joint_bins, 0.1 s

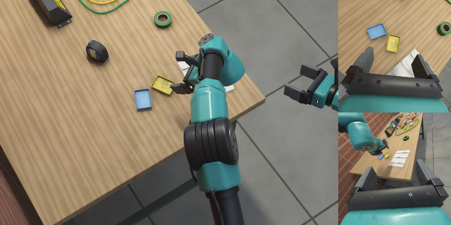R joints 25 21 130 121 54 23, 535 -273 201, 88 44 -17, 39 -88 -26, 94. L joints -25 60 68 107 -58 99, 756 -24 119, 58 41 -70, 58 -82 0, 94. Camera 0 426 1617, 40 -21 -89, -50 -87 -2

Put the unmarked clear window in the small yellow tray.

done
